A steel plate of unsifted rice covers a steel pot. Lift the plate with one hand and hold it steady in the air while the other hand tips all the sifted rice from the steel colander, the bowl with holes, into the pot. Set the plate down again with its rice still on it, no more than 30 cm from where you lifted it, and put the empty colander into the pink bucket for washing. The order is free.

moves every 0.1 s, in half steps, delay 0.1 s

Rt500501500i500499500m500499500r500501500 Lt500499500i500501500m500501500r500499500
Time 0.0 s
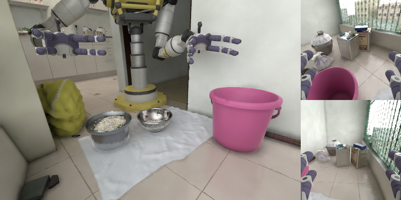C519 R424489400571507430430494429202t529383735i529616735m471616735r471384735e289456545 L581503437513529405401512491202t529617735i529383734m471383734r471617734e523505622

R500502502t500512500i500488500m500488500r500512500 L496502499500498500500t500488500i500512500m500512500r500488500
R501508506500500502500 L491504496498496500500i500512500m500512500r500488500e493500504
R500518516499498506500t500510499i500489499m500489499r500511499 L479508495497494497500t500490500i500511500m500511500r500489500e491500512
R502528527500498510500t500506499i500490499m500490499r500510499 L468516494495494495500t500494500i500511500m500511500r500489500e484498517
R501540539499496514500t500505500i500489500m500489500r500511500 L451520498496494491500t500495500i500511500m500511500r500489500e482500524
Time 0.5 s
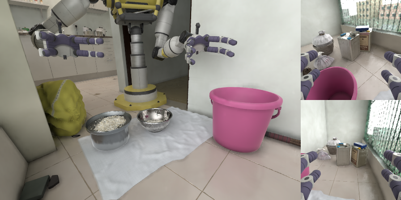C519 R424492402571509430431492429181t529396734i529603735m471603735r471397735e289456546 L578505436516528405402514488182t529604735i529397735m471397735r471603735e522505623

R502552552498496518500t500506500i500488500m500488500r500512500 L437530505499498485500t500494500i500511500m500511500r500489500e488504534
R502562560497496520500t500508500i500488500m500488500r500512500 L424540516504504483500t500493500i500511500m500511500r500489500e511512548
R503566565499494522500t500508500i500488500m500488500r500512500 L419544527507510481500t500492500i500511500m500511500r500489500e549520559
R504570567498494524500t500508500i500488500m500488500r500512500 L414550539512518478500t500492500i500511500m500511500r500489500e566522566
R502568566498494524500t500508500i500488500m500488500r500512500 L415550543513522479500t500492500i500511500m500511500r500489500e564518559
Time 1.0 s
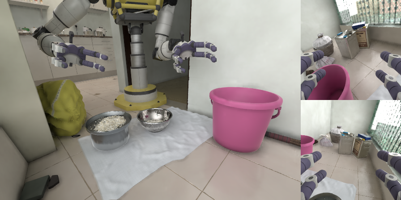C519 R425507417571520432436477426151t529408734i529584734m471584734r471416734e288459556 L560514440518528406405529490153t529593735i529414735m471414735r471586735e521506633

R502570566500492527500t500509500i500488500m500488500r500512500 L414552547516526477500t500492500i500512500m500512500r500489500e559516554
R502564560500492527500t500510500i500488500m500488500r500512500 L415552545516526477500t500491500i500512500m500512500r500488500e554512546
R502562558499492529500t500510500i500488500m500488500r500512500 L414554547516526477500t500491500i500512500m500512500r500488500
R501562556499492531500t500510500i500488500m500488500r500512500 L414552547516526477500t500490500i500512500m500512500r500488500
R500558549499492531500t500510500i500488500m500488500r500512500 L417550545518526478500t500490500i500512500m500512500r500488500
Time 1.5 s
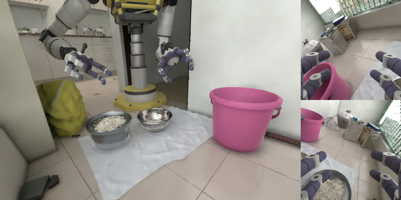C519 R425526434568536436449460424118t529423734i529566734m471566734r471434734e288462568 L536528453507538408414549514122t529579735i529432735m471432735r471568735e531509647

R501554546499492531500t500510500i500488500m500488500r500512500 L415552545518526478500t500490500i500512500m500512500r500488500
R499554545498492533500t500511500i500488500m500488500r500512500 L417554545518526478500t500490500i500512500m500512500r500488500e516502518
R499556547498492534500t500512500i500488500m500488500r500512500 L419554546518524478500t500489500i500512500m500512500r500488500e511502515
R501554546498492534500t500512500i500488500m500488500r500512500 L426554548518524478500t500488500i500512500m500512500r500488500
R501554546498492534500t500512500i500488500m500488500r500512500 L437562555518524478500t500488500i500512500m500512500r500488500
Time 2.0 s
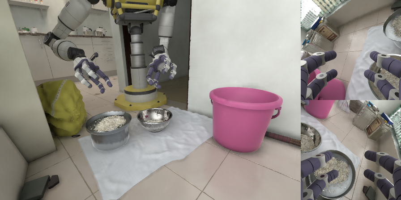C519 R424540445560551438466446423087t529438734i529550735m471550735r471450735e291467576 L516541464499550413430562536091t529564735i529448735m471448735r471552735e534510653

R501554546498494533500t500512500i500495500m500495500r500505500 L453568558516524475500t500488500i500512500m500512500r500487500
R503554548498494533500t500512500i500495500m500495500r500505500 L466572562516524475500t500487500i500512500m500513500r500487500
R501556548500492535500t500512500i500496500m500496500r500503500e522524512 L482578566516524475500t500487500i500511500m500506500r500494500
R502556544500492533500t500501500i500498500m500498500r500502500e523522506 L494580566514524475500t500487500i500506500m500506500r500494500
R503556546498492533500t500504499i500489498m500489498r500511498e528526511 L501586570515524473500t500487500i500503500m500504500
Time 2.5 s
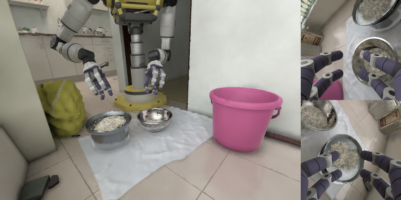C519 R424556458545566440490437423056t529457734i529539734m471539734r471461734e298474583 L504559480495562422456569557053t529544735i529466735m471465735r471534735e542510659

R503556548498494534500t500504500i500499500m500499500r500501500e535532517 L501584570515522473500t500497499i500505499m500507499r500493499
R501554546498494533500t500508499i500492498m500492498r500508498e535532517 L499582570514522475500t500492497i500514496m500515496r500485496
R502550542499494531500t500503501i500504501m500504501r500496501 L500578566514520475500t500496499i500504499m500504499r500496499
R502544535500494527500 L501568556514518479500t500490498i500508497m500508497r500492497
R502534527499496520500 L498552543512514484500t500502501i500495501m500495501r500505501e524498502
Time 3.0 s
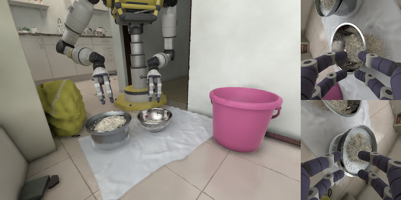C519 R423572471527575440517435426044t529463734i529533734m471533734r471467734e306482588 L504583501498572431489569572028t529530733i529477733m471477733r471523733e553510665

R503526521501498515500 L502538533509510488500t500502501i500493502m500493502r500507502e519498498
R501516513500498508500 L500522518506506493500e511500499
R501510506501498504500 L500514510
R501504502 L501506502502500499500
L500500500i500499500m500499500
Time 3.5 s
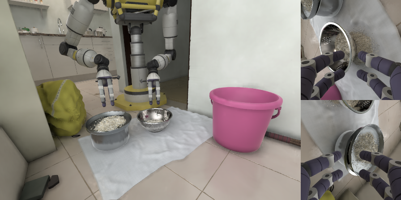C519 R423577475520577440525436427048t529463735i529536734m471536734r471464734e311485590 L504591507500576435500565576036t529531734i529470734m471470734r471530735e556510666

hold
hold
L500500500
R500498500
L500498500
R500498500e495510495 Le506514501
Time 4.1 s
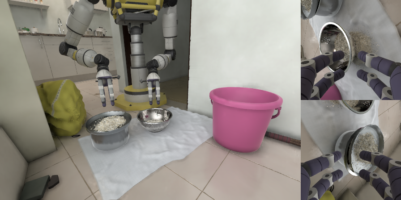C519 R423577475520577440525437427048t529463735i529536734m471536734r471464734e311485590 L504591507500576435500565576036t529531734i529469734m471470734r471530735e556510666

Re493520494 L500498500e506526501
Re491526494 Le505534503
Re491528494 Le501534502
Re491530494 Le501536502
Re493530494 Le499536504
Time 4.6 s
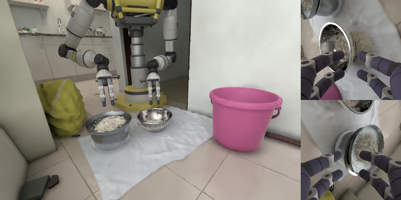C519 R423576475520578440525437426048t529463735i529536734m471536734r471464734e309490588 L504591507500576435500565576036t529531734i529469734m471469734r471530735e557516667

R500500500e495528495 L500502500500500500500e499532504
R500502500e497524497 Le498526501
Re499518498 Le498520501
L500502500
hold
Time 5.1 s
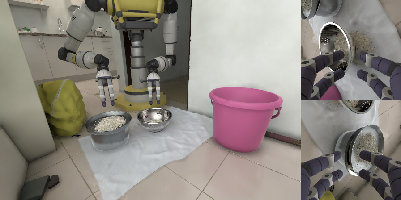C519 R423577475520578440525437427048t529463735i529536734m471536734r471464734e307496587 L504591507500576435500565576036t529531734i529469734m471469734r471530735e557524667

hold
hold
hold
hold
R501522488 L499504496
R502544474 L498512491
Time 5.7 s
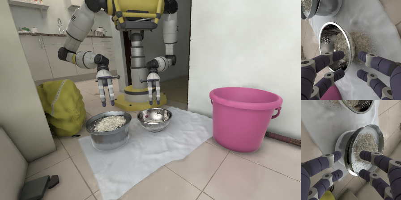C519 R423577475520577440525437427048t529463735i529536734m471536734r471464734e307496587 L504591507500576435500565576036t529531734i529469734m471469734r471530735e557524667

R504554468 L496524483
R503548470500500500500 L496532474
R505554470 L496538468
R507554473e522518479 L496538466
R506544483 L499538471
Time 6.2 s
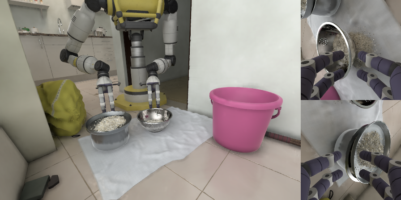C519 R424590467520578440525437426048t529463735i529536734m471536734r471464734e313501584 L503597502501576435500565576036t529531734i529469734m471469734r471530735e555525662

R503530495 L498534473
R499512506 L499524477
R494506515 L500520484t500496500i500505500m500505500r500495500
R492502523 L500514490
R491500527 L501510494t500496500r500495500
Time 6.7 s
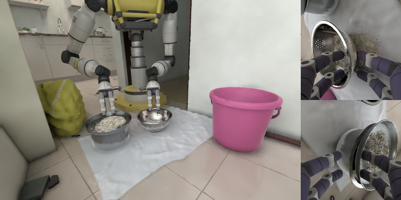C519 R425596466520578440525437427049t529463735i529538735m471537735r471464734e315503584 L503606495501576435500565576035t529530734i529470734m471470734r471530735e553526655

R491500529 L501502496t500496500i500505500m500505500r500495500
R491500527 Lt500496500i500505500m500505500r500495500
R493500519 Lt500496500m500505500r500495500
R495498513t500506500r500505500 Lt500496500i500505500m500505500r500495500
R500492498i500499500 Lt500496500i500505500m500505500r500495500
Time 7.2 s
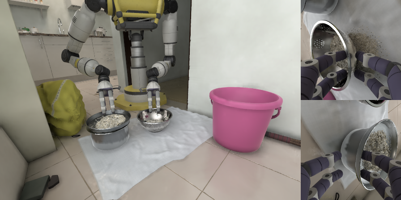C519 R422596473520578440525437427050t529463735i529538735m471537735r471464734e313501589 L503607494500576435500565576020t529523734i529478734m471478734r471522735e553526654

R506486485t500506500 Lt500496500i500505500m500505500r500495500
R507484479t500506500r500505500 Lt500496501i500505500m500505500r500495500
R507484481t500506500r500505500 Lt500496501i500505500m500501500r500495500
Rt500506500r500505500 Lt500496500i500505500r500495500
R501498496t500506500r500505500 Lt500498500i500501500r500495500
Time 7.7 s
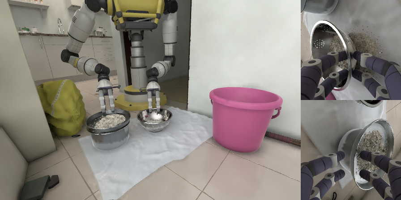C519 R423593470520578440525437427039t529473735i529537735m471537735r471471734e313501587 L503607494500576435500565576007t529517735i529484735m471483735r471515735e553526654

Rt500506500r500505500 Lt500496498i500506497m500508497r500494497
Rt500506500r500505500 Lt500489495i500517492m500519492r500485492
Rt500506500r500505500 Lt500482492i500527487m500529487r500476487
Rt500506500r500505500 Lt500482491i500528486m500529486r500474486
Rt500506500r500505500 Li500527487m500528487r500473487
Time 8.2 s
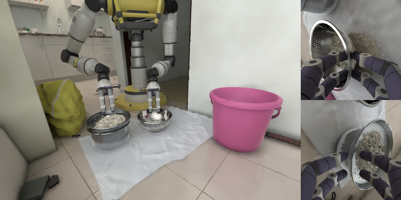C519 R423593469520578440525437427030t529482735i529537735m471537735r471478734e313501586 L503607494500576435500565576002t530514734i529487734m471485734r471512734e553526654

Rt500506500r500505500
Rt500505500r500505500 Lt500483492
Rt500500499r500505500
Rr500505500
Rr500505500
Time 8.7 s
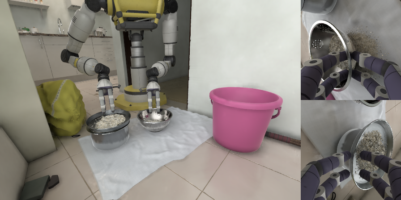C519 R423593469520578440525437427022t529489735i529537735m471537735r471485735e313501586 L503607494500577436500564577001t530513734i529487734m471486734r471512734e553526653

Rt500501500i500498500m500499500r500501500
Rt500506498i500491498m500492498r500506497
Rt500512495i500482494m500482494r500515492
Rt500517492i500474491m500474491r500524488 L498496500
Rt500514493i500479492m500478492r500521489
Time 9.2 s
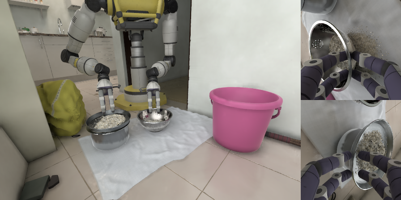C519 R423593469520578440525437426011t529493732i529529733m471530733r471493732e313501586 L503607494500577436500564577001t530513734i529487734m471486734r471512734e553526653

R502498500t500511495i500482493m500483494r500517492
R502496500500500500500i500483494
hold
hold
hold
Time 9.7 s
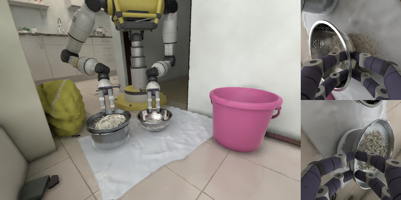C519 R424593469520578441525438426000t530498731i529523731m471523731r471497730e313501586 L503607494500577436500564577001t530513733i529487734m471486734r471512734e552526653

Rt500510495i500482493
hold
hold
hold
hold
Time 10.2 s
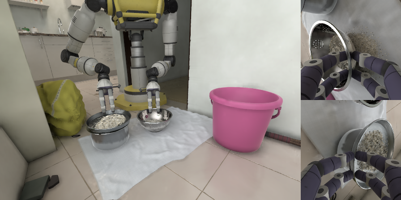C519 R424593469520578441525438426000t530498731i529523731m471523731r471497730e313501585 L503607494500577436500564577001t530513733i529487734m471486734r471512734e552526653

Rm500483494r500516493
hold
hold
hold
hold
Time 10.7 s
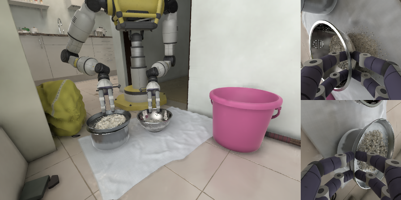C519 R424593469520578441525438426000t530498731i529523731m471523731r471497731e313501585 L503607494500577436500564577001t530513733i529487734m471486734r471512734e553526653

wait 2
Rt500510496m500482493r500515493
hold
R500496500 L500492500t500484493r500472486
R500492500 L500482500
R500482500t500509495i500481492m500482492e492494498 L500462500e511500507
R500474500e488492497 L500442498
